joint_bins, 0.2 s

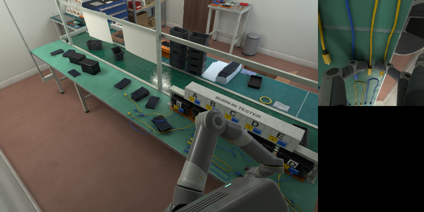R joints 66 62 -56 108 -86 -78 -48, -42 -480 755, 24 4 -97, -1 100 4, 15, tips 0 -20 158, 30 125 157, 0 18 160, -30 125 157. Torso joints 704. Base. Camera -42 220 1868, 49 -55 -68, -76 -65 -3

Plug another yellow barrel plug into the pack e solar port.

128 128 128 128 128 128 128 11 128 131 128 128 128 128 128 124 128 128 128 128 128 128 128 128
